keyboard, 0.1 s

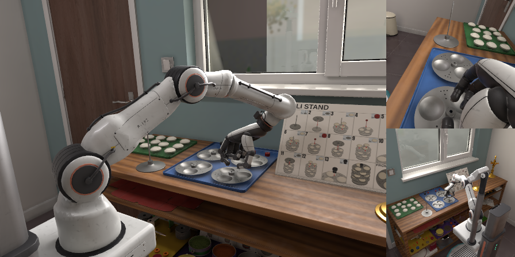R 128 443 1057, -27 92 -27, -70 0 72, 19, tips 24 38 155, 24 95 156, 9 62 105, -14 57 94, -30 56 85. Base. Camera 1312, -1 25 97, 100 6 0

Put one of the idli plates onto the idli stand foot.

> a3 f6 w4 x1
